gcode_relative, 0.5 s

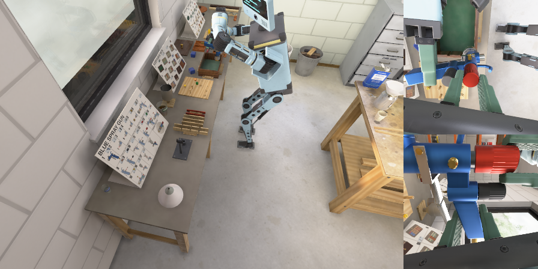R 492 -48 1097, 8 100 6, -25 -3 97, 28. L 414 -58 1140, 0 1 -100, -97 24 0, 25. Base. Camera 255 1608 2079, 10 -60 -79, -98 -18 1

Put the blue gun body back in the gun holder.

T1 G91 G1 X0.0 Y0.0 Z0.0 A0.0 B0.0 C0.0 S0.2
T2 G91 G1 X-0.1 Y0.8 Z-0.7 A-0.8 B0.8 C-58.1 S0.0
